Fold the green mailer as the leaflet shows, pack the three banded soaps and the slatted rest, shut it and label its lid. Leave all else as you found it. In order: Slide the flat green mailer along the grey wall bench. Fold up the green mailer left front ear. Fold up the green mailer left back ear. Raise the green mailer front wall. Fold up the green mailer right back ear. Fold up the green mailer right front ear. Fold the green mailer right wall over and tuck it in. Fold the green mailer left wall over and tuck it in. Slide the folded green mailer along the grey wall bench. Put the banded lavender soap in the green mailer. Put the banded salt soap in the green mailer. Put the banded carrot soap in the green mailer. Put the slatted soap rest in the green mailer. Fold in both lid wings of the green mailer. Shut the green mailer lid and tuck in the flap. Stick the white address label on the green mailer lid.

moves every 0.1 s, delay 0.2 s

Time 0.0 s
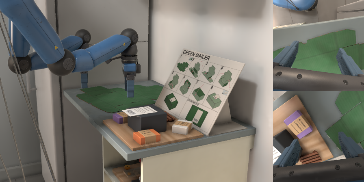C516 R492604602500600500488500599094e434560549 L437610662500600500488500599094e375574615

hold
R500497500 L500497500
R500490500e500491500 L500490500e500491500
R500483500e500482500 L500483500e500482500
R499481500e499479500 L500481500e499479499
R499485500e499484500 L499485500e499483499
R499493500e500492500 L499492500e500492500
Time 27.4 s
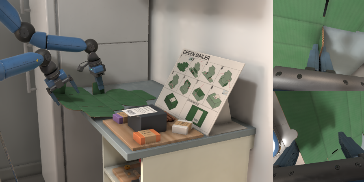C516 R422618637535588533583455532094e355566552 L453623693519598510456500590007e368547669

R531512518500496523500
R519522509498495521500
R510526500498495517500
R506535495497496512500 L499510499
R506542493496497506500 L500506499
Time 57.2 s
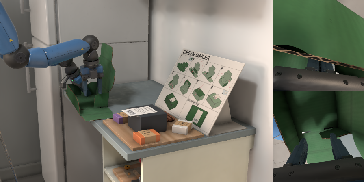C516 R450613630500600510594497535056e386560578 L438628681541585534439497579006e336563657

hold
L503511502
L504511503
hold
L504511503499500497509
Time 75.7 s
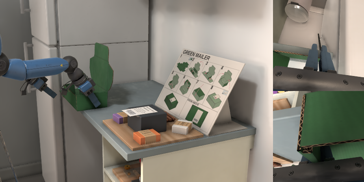C516 R455627634548585521456503590014e369565568 L392636696564570531456500590010e291563643

L513497507
L505486503
L502475502500500500517
L501462502500501500500
L501452501500502500534
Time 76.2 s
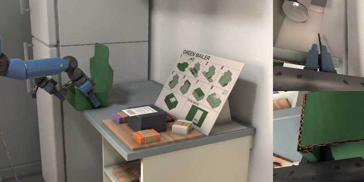C516 R455627634548585521456503590014e369565567 L402638701564571531456500590011e300565648

L505447497
L508448490499500500538
L513454479
R495511503495500498491 L520462466498501500500
R498511499493501497492 L523477459495501507500
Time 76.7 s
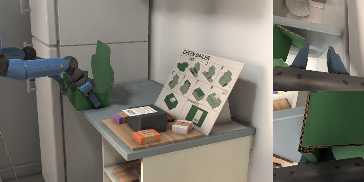C516 R455627633547586522455501589018e369565567 L402614699563571531457498590051e294564646

R499511498496501498493 L522488458493500512500
R499510497497501498493 L514495473495500509500
R499510497497501498493 L506499491
hold
L500500501499500500500
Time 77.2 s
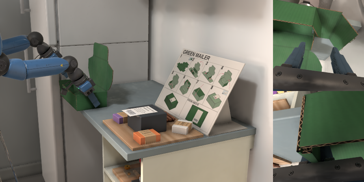C516 R454627634547586521454503589014e369565568 L411602681554580526457499590063e302566654

hold
hold
hold
L499504508497499506460
R499510497 L497508515494498513460
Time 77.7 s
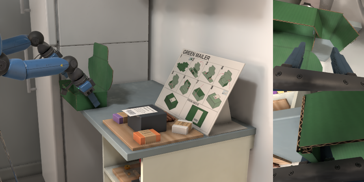C516 R454627634547586521455503589014e370565568 L411602680554581525457500591063e302566654

L498511518493498516460
L499515518492499516460
L500519515492500515465
L500522511493500514500
L502526505494500512500
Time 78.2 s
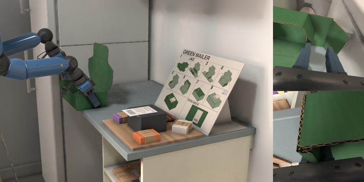C516 R454627634546586521455503589014e370565568 L410606687534592517455500590031e315566656

L505528499496500509500
L512520489497500507500
L518510479498500505500
L520504474499500502500
L518502472
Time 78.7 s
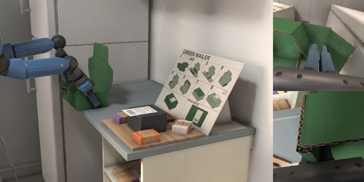C516 R454627634546586521455503589014e370565568 L412619688515599507456500590010e328565660

L512500471
L505500472
L499500475
L495501479
L496501488
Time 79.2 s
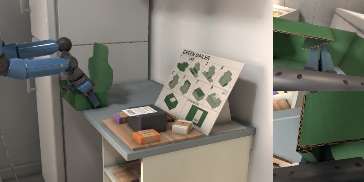C516 R454627634546586521455503589014e370565568 L420620672513599507456500590010e333564658

R499510497 L498498499
L498488518
L495477537500500498500
L487472541505500490500
L477474537510500482500
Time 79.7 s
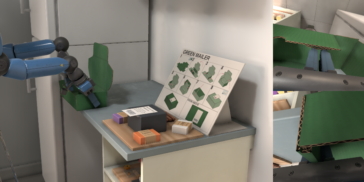C516 R454627634546586521455503589014e370565568 L417618670513599506456500590010e331565657

L467486534512500477500
L460500532513500475500
L458516525512500476500
L461530517510500479500
L471543510508500486500
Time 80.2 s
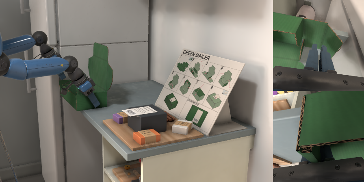C516 R454627634546586521455503589014e370565568 L403608690545587522456501590010e302566651

L483547506505499492500
L492531503
L498511501501500499500
L500502500
hold
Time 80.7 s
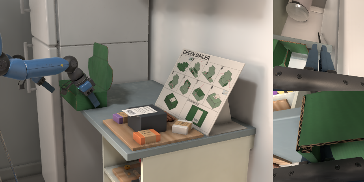C516 R454627634546586521455503589014e370565568 L389627695563571531456500590010e286561640

L502503501
L506517502
L511530505
L521524510
L529510514500500500503
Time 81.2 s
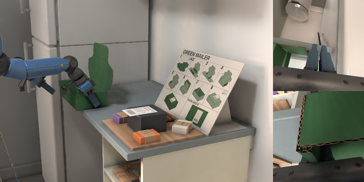C516 R454627634546586521455503589014e370565568 L390630695564570531456500590010e287561641

L524498512500500500503
L515490508500500501515
L507478503
L504467500500500500528
L504464496
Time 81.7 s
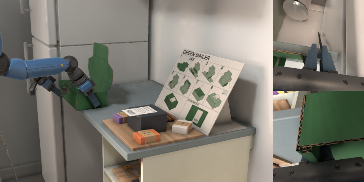C516 R454627634546586521455503589014e370565568 L401635701564571531456500590013e298565647

L507465492499500500530
L509467488
L512470483499500501512
L515475479498500504500
L518481475496500506500
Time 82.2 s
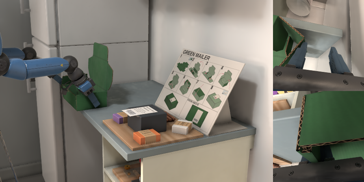C516 R454627634546586521455503589014e370565568 L403615698563571531456500590055e294564647

L520490471495500509500
L519498471495500510500
L513501482497500506500
hold
hold
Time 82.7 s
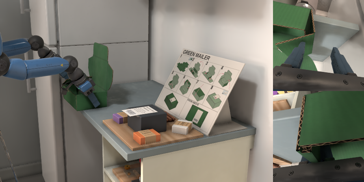C516 R454627634546586521455503589014e370565568 L411607683553581526456500590064e302566653

hold
L501501500
L503502499499500502505
L511507492496500508500
L521512486494500512500
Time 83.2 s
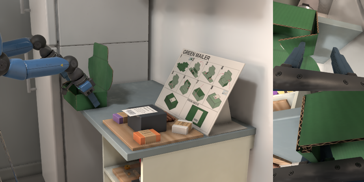C516 R454627634546586520455503589014e370565568 L413607682552581526456500590064e304566654

L525518489495500510500
L524523495497500505483
L521525502500500500500
L521527508502500496500
L521527513503500493500
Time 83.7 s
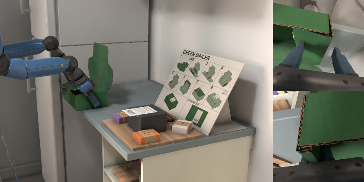C516 R454627634546586520455503589014e370565568 L422614677539590519456500590069e320566656

L519523515504500493464
L511515513503500496500
L504505510502500498461
L501501509502499500500
L500500510504499502500
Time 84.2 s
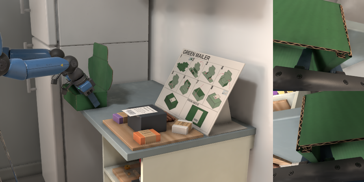C516 R454627634546586520455503589014e370565568 L430626682547585523456500590031e325566657

R501510494 L499497513505499502500
R503510492 L496495515506499502500
R504510490 L494494517
R505510488 L493495519
R505511488 L494497518
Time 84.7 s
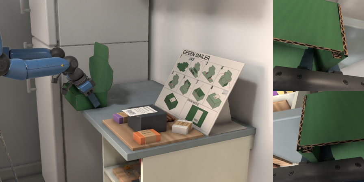C516 R454627634546586521455502589014e370565568 L431624683548585521457501590024e325566657

hold
L494500517
hold
hold
hold
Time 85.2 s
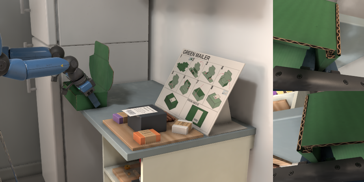C516 R454627634546586522455502589016e370565568 L431623683548585522457501590019e324566657

hold
hold
hold
hold
hold
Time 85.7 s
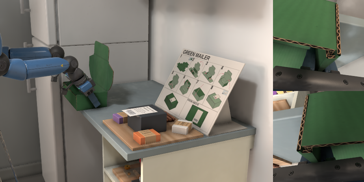C516 R454627634546586522455502589016e370565568 L430623684547585522457500590018e324566657

R504511488495501497500 L494500516507499502500
R504512489494501496500 L495501516509499503500
R504513489493501496500 L495501516510499504500
R504513490493501496500 L495501515510499504500
hold
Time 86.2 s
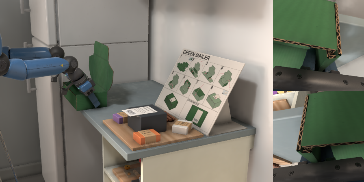C516 R454627634546586521455503589016e370565568 L430623684547585524457498590018e325566657

hold
hold
hold
hold
R503513490496501497506 L495507510504499501506
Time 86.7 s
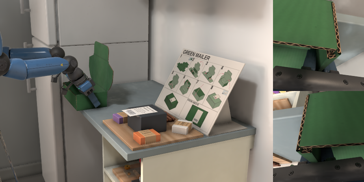C516 R454627634547586519455505589016e370565568 L430623685545585528457493590016e325565657

R503513490497501498500 L495513509502499501500
R503512490 L495514508501499500500
R504511490498500498506 L496513507502499501506
R503511490499500498500 L497517506501499501500
R503510490500500499506 L497520506
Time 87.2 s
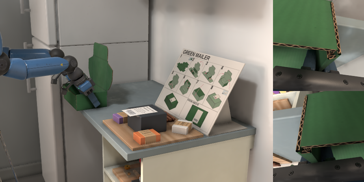C516 R454627634547586518455506589016e370565569 L430625685546585527456495590017e325565657

L496520506
hold
hold
hold
hold
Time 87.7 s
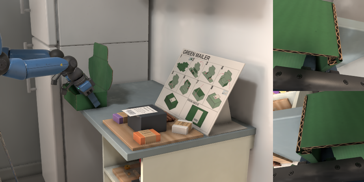C516 R454627634548586518456506590017e370565569 L430626685547584527456496590016e325565657

hold
hold
hold
hold
hold
hold
hold
L497517505502500502506
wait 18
R503511490499499500490 L496509507502500502490
L496502509503500502500
R504511489 L495500511
L494499512502500502500
R505511488497500498493 L494499512
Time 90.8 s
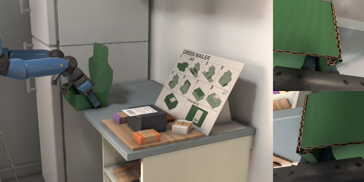C516 R454627635547586520455504589015e370565568 L430626685546584528456495590017e325566657

R505511488497500498493 L494500512503500502493
R505511488497500498493 L494501512502500501493
L495502512502500501493
hold
hold
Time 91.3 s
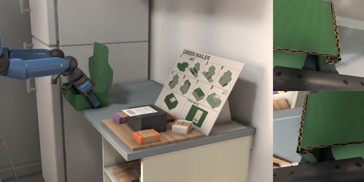C516 R454627635547586521455503589015e370565568 L429625685546585528456495590014e325566657

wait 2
R505511489 L494506512502500501504
L494510511501500501500
L494512511
L494514511
L494516511502500501504
